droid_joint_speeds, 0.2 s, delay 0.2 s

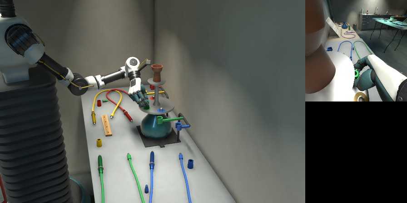R joints 36 -1 63 -50 -106 140, 526 -375 221, 35 -42 -84, -76 -65 0, 19, tips 12 30 124, 26 62 126, 5 65 126, -9 41 57, -22 41 52. Torso joints 432. Base. Camera -152 -1603 922, 45 77 -44, 87 -50 1

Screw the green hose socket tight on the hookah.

[-0.41, 0.04, 0.67, 0.04, 0.44, -0.76, 0.68, 0.005, -0.005, 0.000, -0.002, 0.010, -0.003, 0.005, 0.000, -0.005, 0.000, -0.003, 0.020, 0.002, -0.005, 0.007, 0.000, 0.000, 0.000, 0.00]
